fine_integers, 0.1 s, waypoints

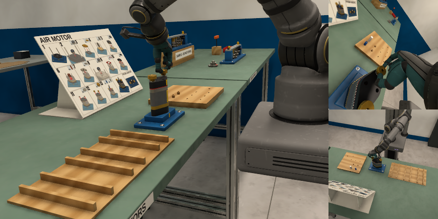R 451 -68 135, 1 0 -100, -9 -100 0, 11, tips 14 22 91, 15 54 92, 6 37 53. Base. Camera 50 783 306, 41 -86 -29, -91 -42 -5
45126,-6795,13549,31367,-1336,127,1062,1362,2234,9105,1514,5423,9216,567,3690,5336,0,0,0

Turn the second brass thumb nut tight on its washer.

45116,-6638,13449,28287,-13737,101,0,1484,3063,8707,1668,4417,8697,564,3691,5326,43,8,-6
